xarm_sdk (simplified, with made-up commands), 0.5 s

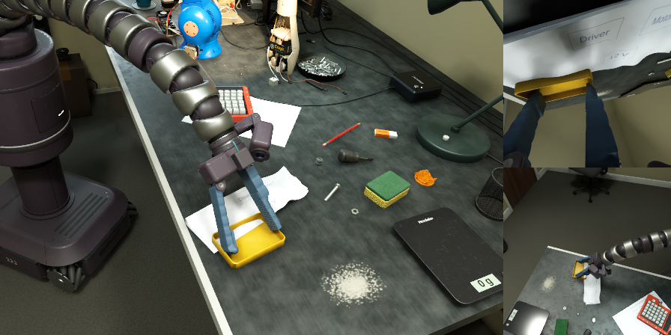R 935 -259 32, 69 -27 -67, 45 89 11, 95. Camera 1069 -870 713, -23 73 -65, 93 36 8
arm.set_servo_cartesian([935.5, -258.6, 31.6, 170.6, 47.4, 146.1])
arm.set_gripper_position(696)

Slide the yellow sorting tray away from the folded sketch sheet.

arm.set_servo_cartesian([937.0, -263.8, 30.9, 170.3, 48.0, 145.2])
arm.set_gripper_position(711)
